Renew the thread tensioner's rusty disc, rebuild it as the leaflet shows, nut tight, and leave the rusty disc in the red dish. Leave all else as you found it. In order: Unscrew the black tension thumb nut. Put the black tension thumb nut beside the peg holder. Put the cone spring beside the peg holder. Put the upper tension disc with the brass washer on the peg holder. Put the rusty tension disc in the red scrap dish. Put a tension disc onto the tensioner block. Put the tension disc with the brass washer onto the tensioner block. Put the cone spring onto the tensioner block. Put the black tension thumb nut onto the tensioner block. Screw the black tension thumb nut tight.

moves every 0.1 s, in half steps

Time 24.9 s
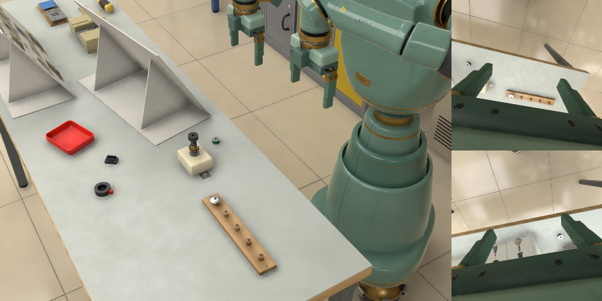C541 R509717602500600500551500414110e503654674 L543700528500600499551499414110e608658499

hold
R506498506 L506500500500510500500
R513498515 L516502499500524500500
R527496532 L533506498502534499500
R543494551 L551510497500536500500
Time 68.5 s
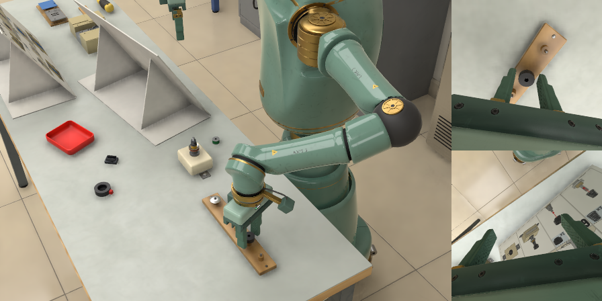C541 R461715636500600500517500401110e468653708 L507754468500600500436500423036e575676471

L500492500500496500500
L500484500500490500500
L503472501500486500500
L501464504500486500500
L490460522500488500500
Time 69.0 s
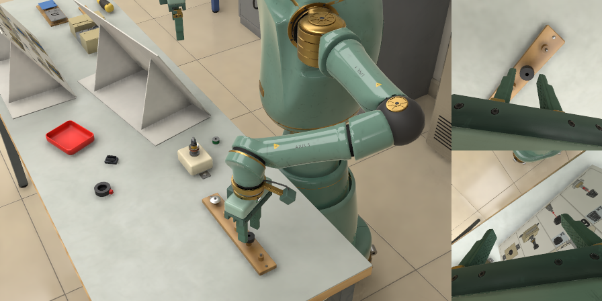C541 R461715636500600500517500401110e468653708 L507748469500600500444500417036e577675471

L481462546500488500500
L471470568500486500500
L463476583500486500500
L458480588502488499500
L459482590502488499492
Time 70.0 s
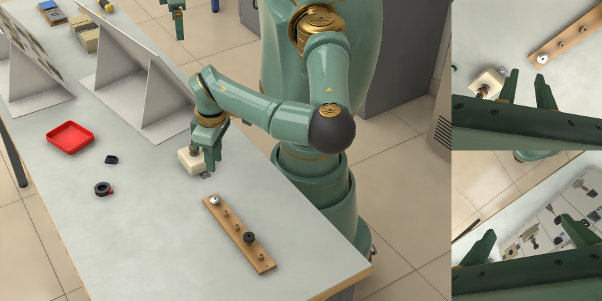C541 R461715636500600500517500401110e468653708 L486735512500600499466499406028e541675467

L459482590502488499500
L459486590502488499500
L462490585501486502500
L470500570501486502500
L479516553502488499500
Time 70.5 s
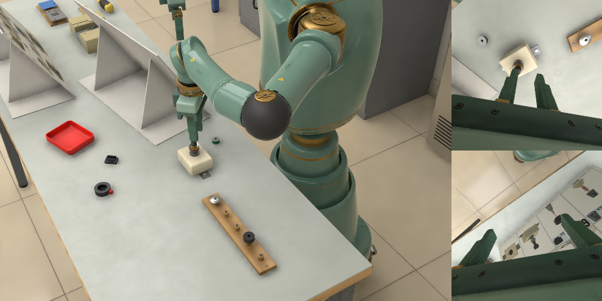C541 R461715636500600500517500401110e468653708 L476733536500600499478499402028e513673475

L487538527502488499500
L496550508503486501500
L500542500501486502500
L502528499501488502500
L502514499
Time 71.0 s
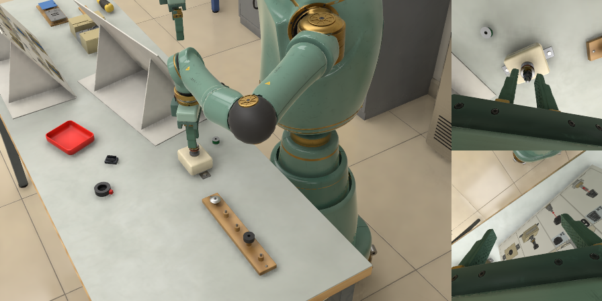C541 R461715636500600500517500401110e468653708 L474743539500600499490500400028e509678477

L502504499500498500500
L500498500
hold
hold
hold
L501498497
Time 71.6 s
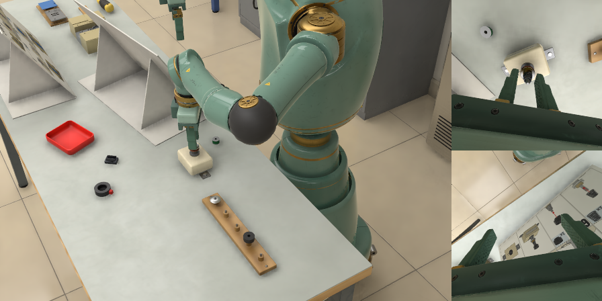C541 R461715636500600500517500401110e468653708 L474743539500600500491500400028e509678477

hold
hold
L502500499500500500481
hold
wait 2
L500498500500500500495
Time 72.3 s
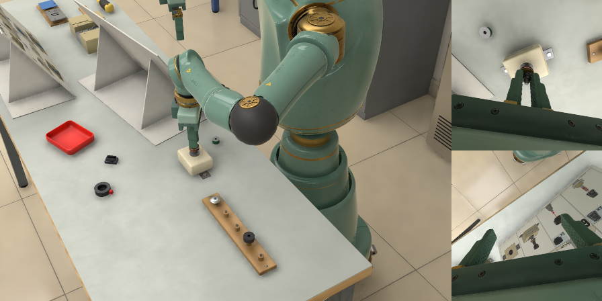C541 R461715636500600500517500401110e468653708 L474743539500600500491500400014e510678477

L500494500
L500490500
L502484499
L502478499
L503484501
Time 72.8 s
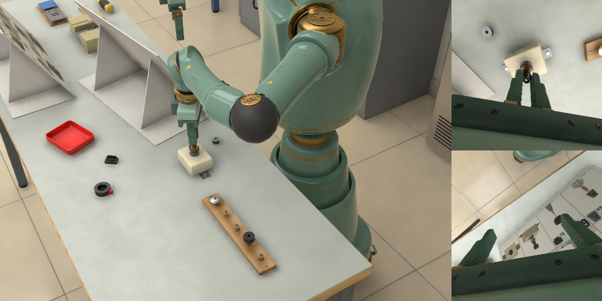C541 R461715636500600500517500401110e468653708 L474740539500600500491500400014e510676477

hold
L500500500
hold
hold
L501494502
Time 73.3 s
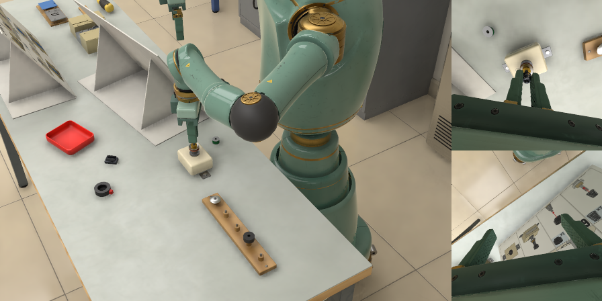C541 R461715636500600500517500401110e468653708 L474739539500600500491500400014e510676477

L501486502500498500500
L502474499
L503466495
L511468476
L521478452
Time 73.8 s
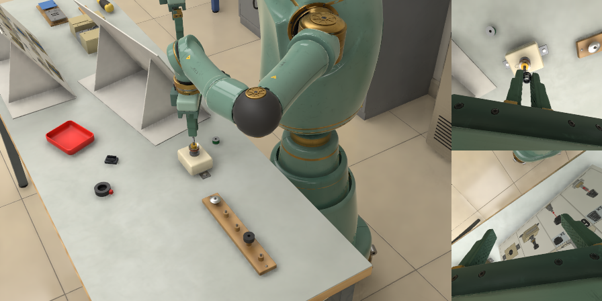C541 R461715636500600500517500401110e468653708 L475733537500600500492500400014e513672475

L534494427500498500500
L541506410
L545512402
L544516400
L542518401
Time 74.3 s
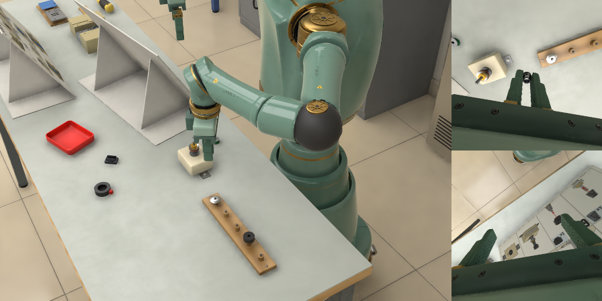C541 R461715636500600500517500401110e468653708 L486734513500600501493501400014e541674467

L544518398498498501500
L544516398
L545518402
L539520410
L531524425e551504509
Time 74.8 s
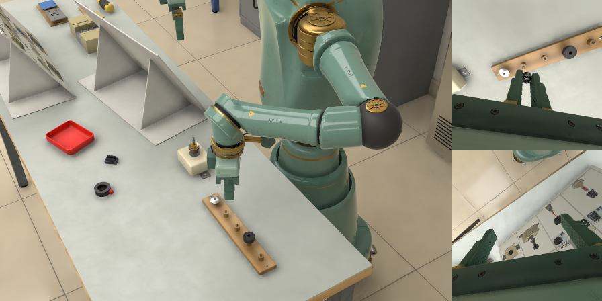C541 R461715636500600500517500401110e468653708 L498739486500600501494501400014e567675468

L521524452497498499500e527506506
L511520476e513502502
L503512491e504504499
Le503502501
hold
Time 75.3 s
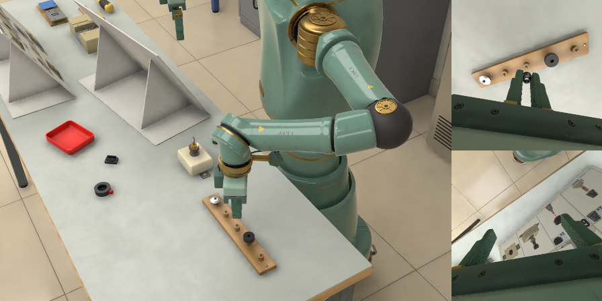C541 R461715636500600500517500401110e468653708 L501744479500600500495500400014e571676469

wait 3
L501498502
hold
L500498500
hold
hold
L500512500501500502500
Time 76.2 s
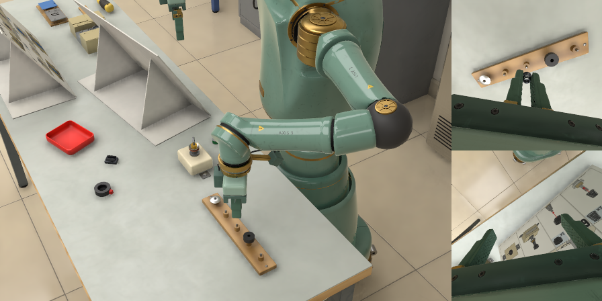C541 R461715636500600500517500401110e468653708 L500744479500600500495500400014e571676469

L500524500
L501532502
L501536502
L500528500
L502516499
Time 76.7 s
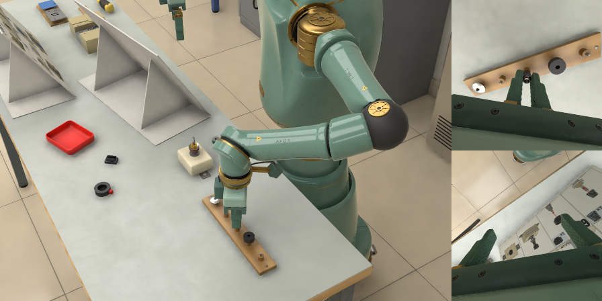C541 R461715636500600500517500401110e468653708 L500752479500600500494500400014e569676469

L502510499
L500508500
hold
hold
hold
L502500499500500500514
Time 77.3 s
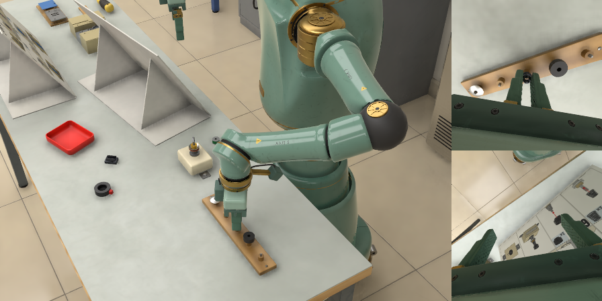C541 R461715636500600500517500401110e468653708 L500753479500600500494500400014e568676469

hold
hold
hold
L501496502
L501490502
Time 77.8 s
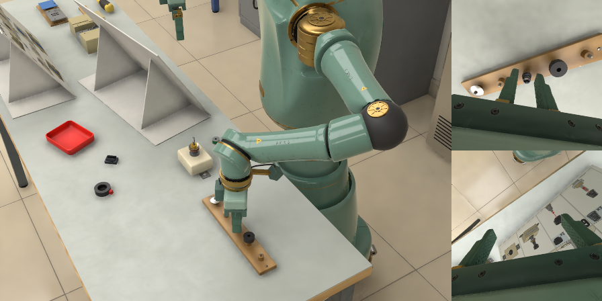C541 R461715636500600500517500401110e468653708 L500753479500600500494500400028e568676469

L500478500
L500466500
L495460512
L487460533
L477464555
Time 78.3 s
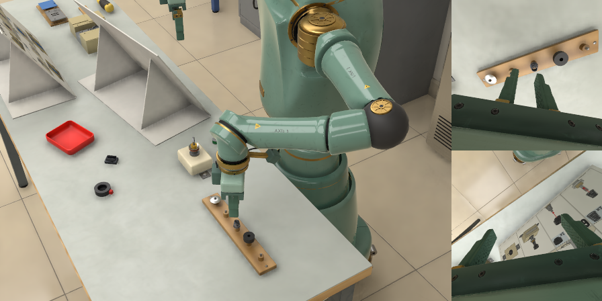C541 R461715636500600500517500401110e468653708 L498744484500600500495500400028e569675469

L469470575
L464476587502500499509
L461480590
L461480590
L463480591
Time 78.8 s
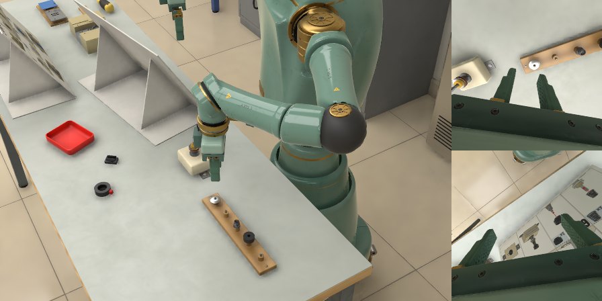C541 R461715636500600500517500401110e468653708 L488737508500600500495500400037e549675466

L463478589500500500500e400490508
L461478590e394482516
L463480589
L465484589
L468492577502500499500
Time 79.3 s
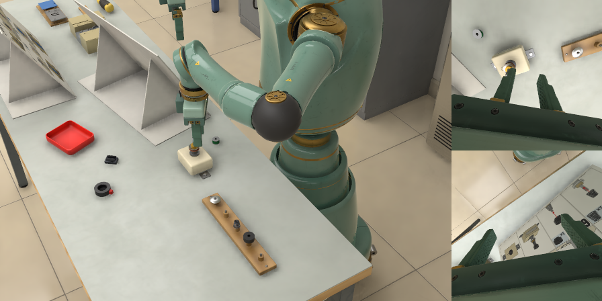C541 R461715636500600500517500401110e468654708 L477732532500600499495499400037e520672472

L475506560
L483530539
L493558517
L499562503
L501546497
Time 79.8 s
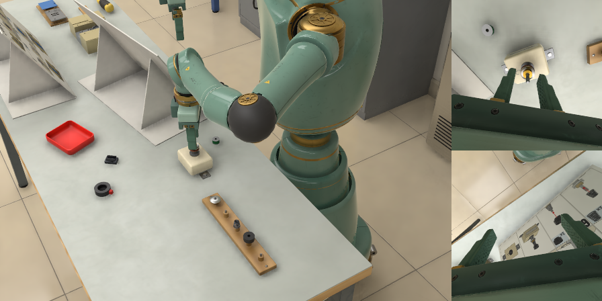C541 R461715636500600500517500401110e468654708 L474742539501600499495499400037e509677478

L502524499
L502508499
hold
hold
L502500499
L502500499500500500477
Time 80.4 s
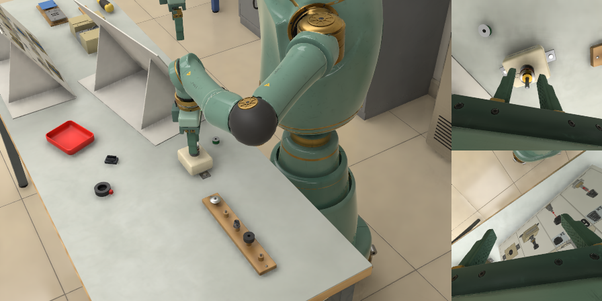C541 R461715636500600500517500401110e468654708 L474746539500600500495500400037e509679477

hold
hold
hold
L500496500
L500492500
L500486500
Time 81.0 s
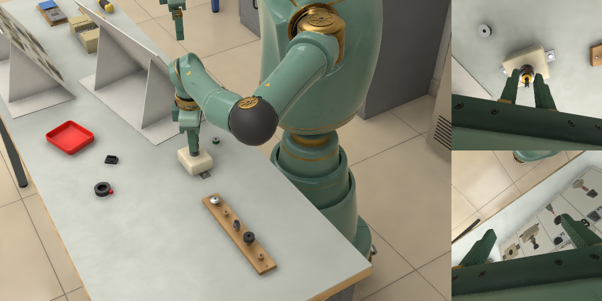C541 R461715636500600500517500401110e468654708 L474745539500600500495500400025e509678477

L500480500
L503480501
hold
hold
hold
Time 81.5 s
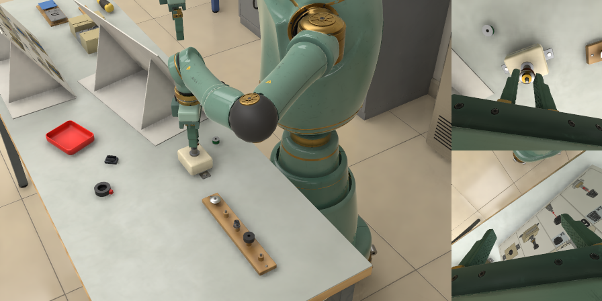C541 R461715636500600500517500401110e468654708 L474742539500600500495500400025e509676477

L500510500
L500520500499500498500
L500518500500500485500
L502508499498500473500
L503500501500500481500
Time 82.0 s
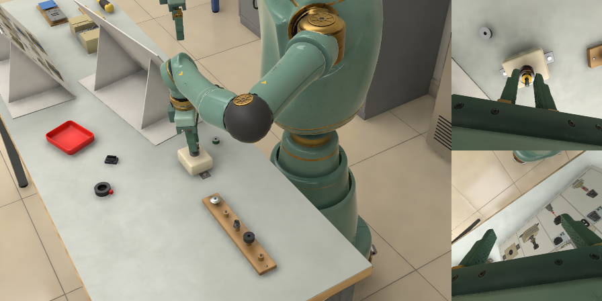C541 R461715636500600500517500401110e468654708 L474745539511599499495500400025e506677479

L504496501500500494500
L504494501
L503492501501500502500
L503486501500500515500
L500480500502500527500
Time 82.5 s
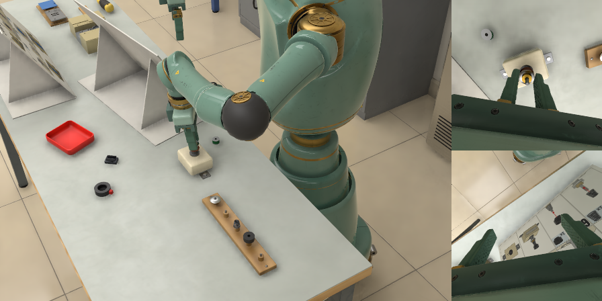C541 R461715636500600500517500401110e468654708 L474744539509600499495500400025e507677479

L500486500502500520500
hold
hold
L500490500
L500480500
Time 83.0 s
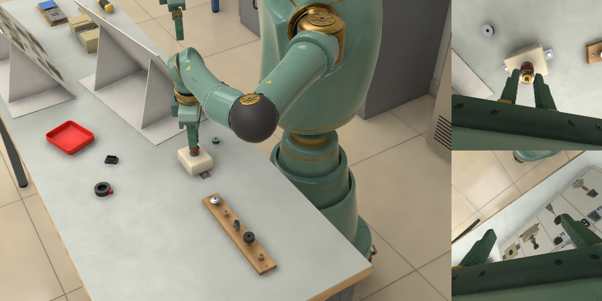C541 R461715636500600500516500401110e468654708 L474741539500600500495500400025e510676477

L503466501
L503456497
L509462476
L521476452
L531494425
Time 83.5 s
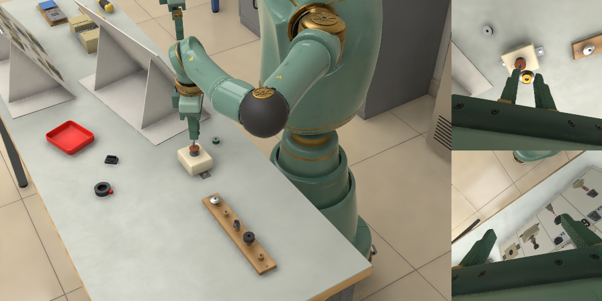C541 R461715636500600500517500401110e468654708 L476732534500600500495500400025e516672473

L538510408
L540518401
L540518400
L541520397
L540522400
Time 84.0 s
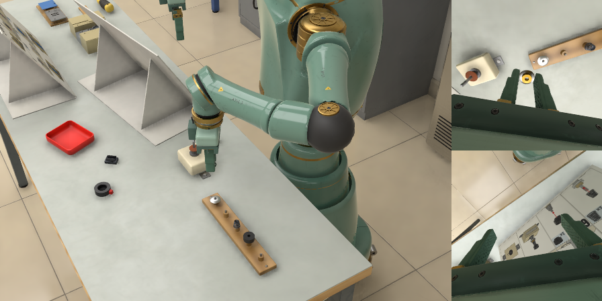C541 R461715636500600500517500401110e468654708 L487736507500600501495501400025e547675466

L537524411
L531526425
L520524450
L511520474498500501500
L503512491
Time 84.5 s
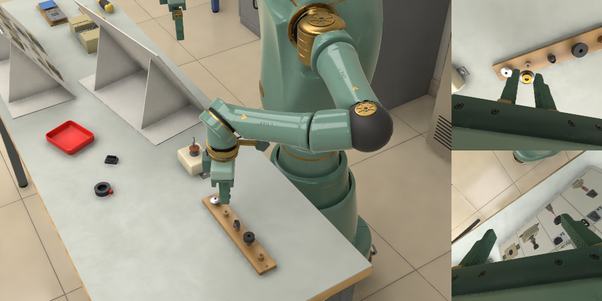C541 R461715636500600500516500401110e468654708 L494743490500600500495500400025e562676467

hold
hold
hold
L501512502
L501526502
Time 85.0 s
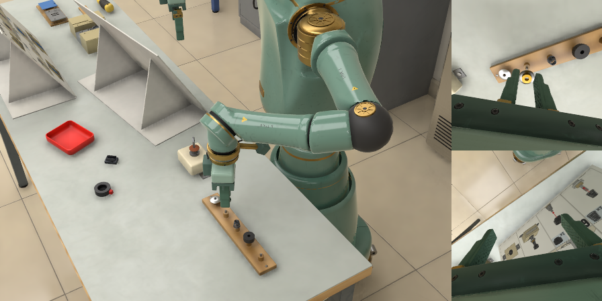C541 R461715636500600500517500401110e468654708 L494746490500600500495500400025e561676467

L500534500
L500536500
L500528500
L503518501
L503510501
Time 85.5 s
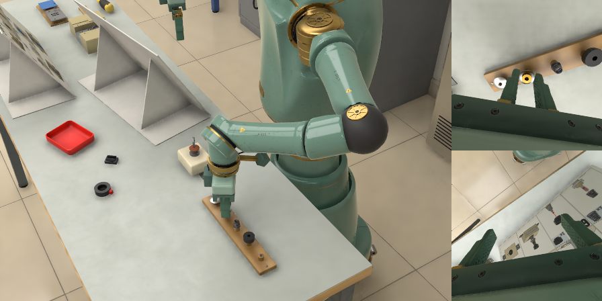C541 R461715636500600500517500401110e468654708 L494753490500600500495500400025e559676467

L500508500
hold
hold
L500500500500500500514
L500500500500500500512
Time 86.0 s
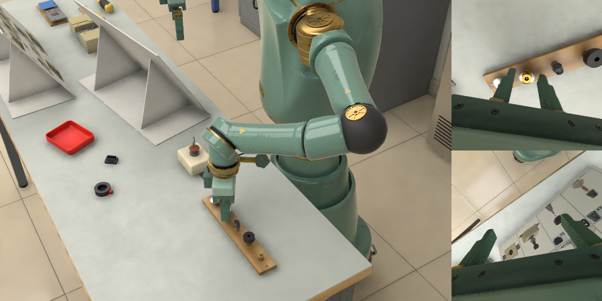C541 R461715636500600500517500401110e468654708 L494754490500600500495500400038e559677467

hold
hold
hold
L503492501
L502484499
L500470500
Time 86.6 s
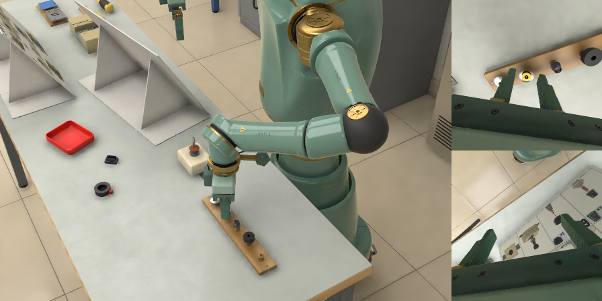C541 R461715636500600500517500401110e468654708 L494752490500600500495500400037e559676467

L499460504
L492456521
L484458543
L474464565
L469470581
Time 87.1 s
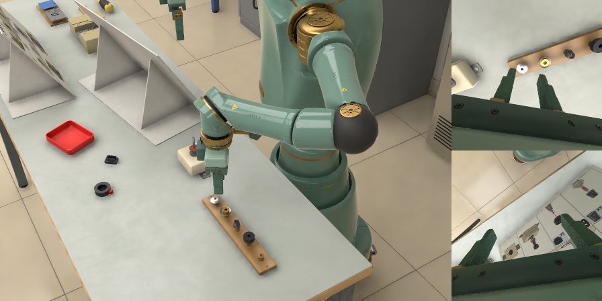C541 R461715636500600500517500401110e468654708 L490741501500600500495500400037e554676466

L467474588e414494500
L465474589e406488506
L465474589
L467476588
L466478586
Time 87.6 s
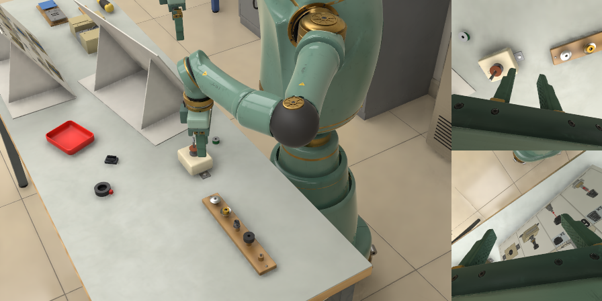C541 R461715636500600500517500401110e468653708 L480734525500600499495499400037e528673469

L467484584
L473496569
L480512550
L489534526
L498550507
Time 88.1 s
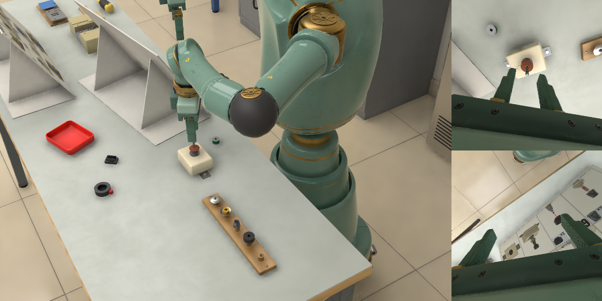C541 R461715636500600500517500401110e468653708 L474738539500600499495499400037e509673477

L502552499
L502544499
L502530499
L502518499
L500508500
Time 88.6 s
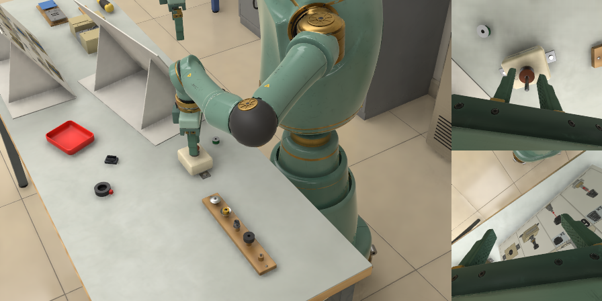C541 R461715636500600500517500401110e468653708 L474747539500600500495500400037e509679477

hold
hold
hold
L502498499500500500477
hold
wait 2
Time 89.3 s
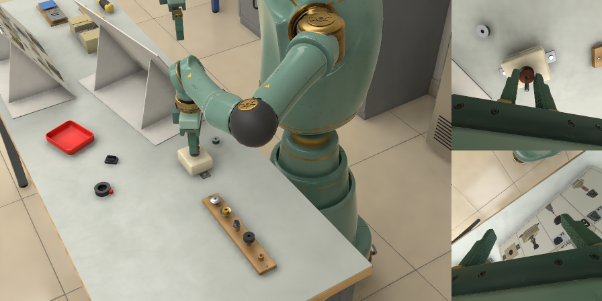C541 R461715636500600500517500401110e468653708 L474747539500600500495500400025e509679477

L500492500500502500500
L500478500500506500500
L500456500500510500500
L503432501500512500500
L491432497501512502500
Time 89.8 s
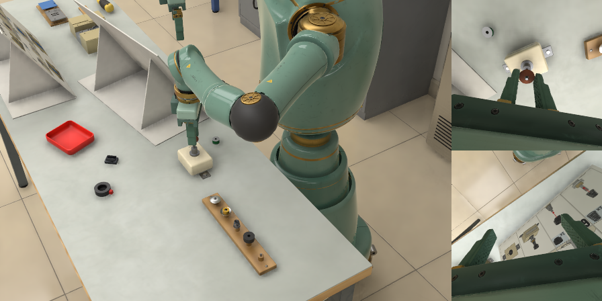C541 R461715636500600500517500401110e468653708 L474738539499600500488500401025e510674477

L465454488503512503500
L438478477506512506500
L416494472508510512500
L404504469507510515500
L400508468507510517500
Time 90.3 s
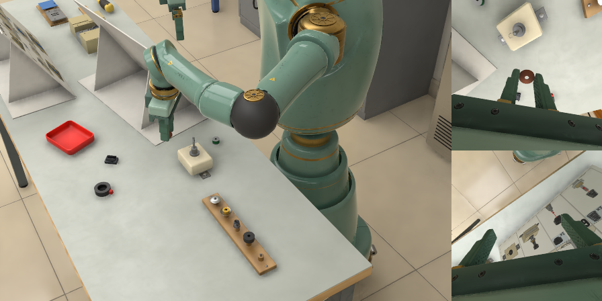C541 R461715636500600500517500401110e468653708 L456732533493600506477504403025e509674477

L397508480508510518500
L396510495508510518500
L396510516507510517500
L401510539507510517500
L408508554506510519500
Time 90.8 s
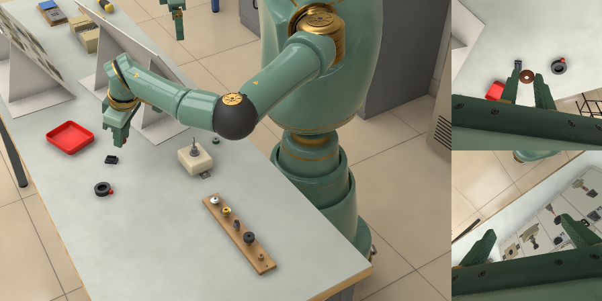C541 R461715636500600500517500401110e468653708 L428735534480597515466507406025e499681485

L413508563506508519500
L414508567508508518500
L415508569508510518500
L415508569506510519500
L415508569506508519500e456514574
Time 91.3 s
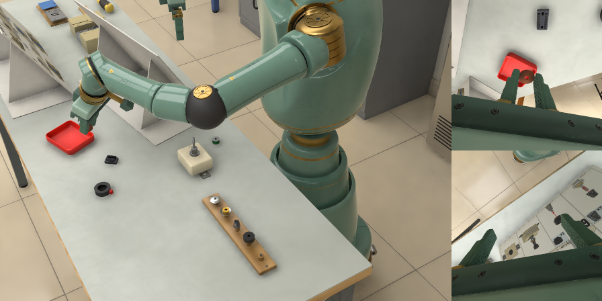C541 R461715636500600500517500401110e468653708 L404737551468592523457507410025e484687503

L423512562505508517500
L434518552503508516500
L453524538500508515500
L477524520497510511500
L494518508497508505500
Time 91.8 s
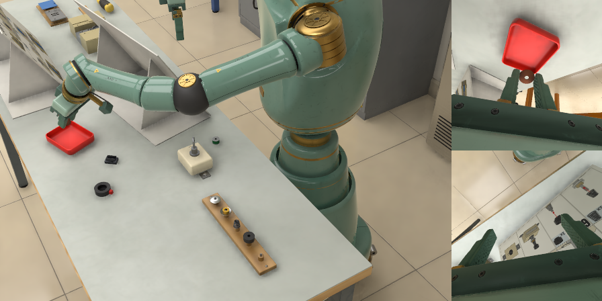C541 R461715636500600500517500401110e468653708 L388742563459587528448503415025e477691519

hold
L501500502
hold
hold
L503508501
L503520503
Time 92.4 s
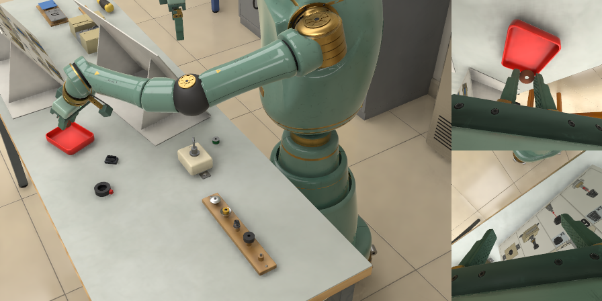C541 R461715636500600500517500401110e468653708 L388744563459587528447502415025e477692519

L506536505
L508548504499500503500
L506544505
L506534505
L505524503500500500500
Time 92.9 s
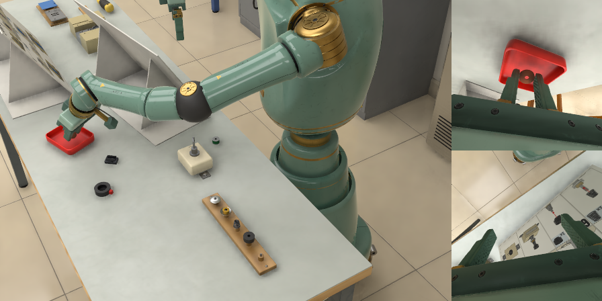C541 R461715636500600500517500401110e468653708 L390755565458587528447502415025e478698521

L504516501
L502506499
hold
hold
L501500502500500500515
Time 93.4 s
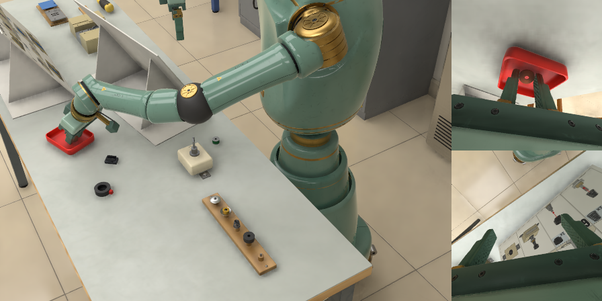C541 R461715636500600500517500401110e468653708 L390757565458587528447502415025e479699521

L500500500500500500512
L502498499
hold
hold
L500492500502496499500
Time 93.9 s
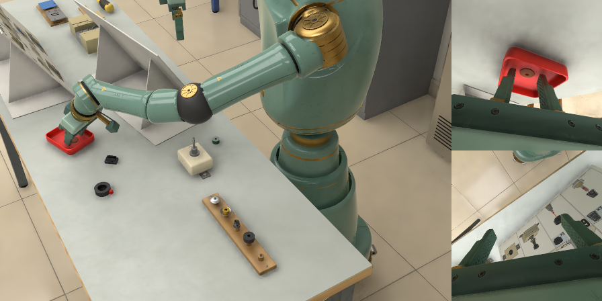C541 R461715636500600500517500401110e468653708 L390757565458587528447502415037e479699521

L500482500503494497500
L502464499503492497500
L502450499503492497500
L502442499503492497500
L504438499503492497500e497464482
